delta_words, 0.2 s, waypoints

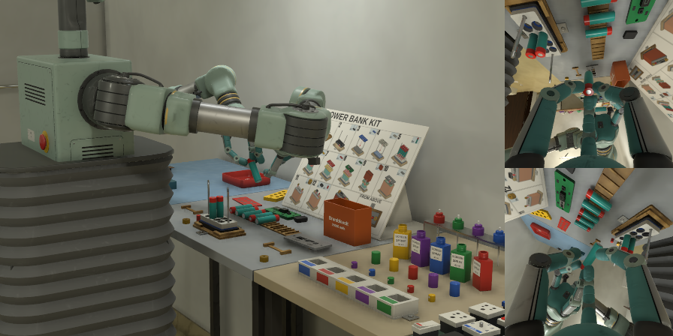R 37 412 2049, -37 71 60, -85 0 -52, 26, tips 0 -22 146, 18 10 145, -17 10 145. L -9 402 2096, 33 78 -53, 63 24 74, 14, tips 0 15 147, 14 -8 147, -13 -7 147. Base. Camera 577, 0 20 98, 100 1 0

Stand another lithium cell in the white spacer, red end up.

R right 9 down 10 near 3 tipnear 1 ccw 8 tipright 9 close 4t500501500i500500501m500500501 L left 16 up 24 near 39 tipaway 14 cw 9 tipright 1 close 14t500495498i493504497m505503497 B500500500
